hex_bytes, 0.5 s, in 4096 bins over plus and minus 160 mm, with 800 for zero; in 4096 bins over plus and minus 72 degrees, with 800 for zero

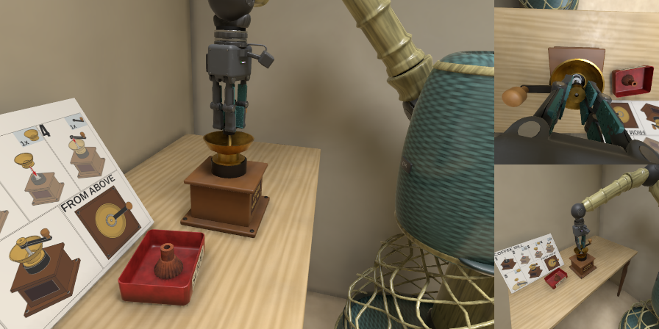R -32 163 623, -1 100 -1, -50 -1 -87, 25. Camera 388, 1 39 92, 100 -3 0

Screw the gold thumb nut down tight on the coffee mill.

8017FF80080080080B8DB
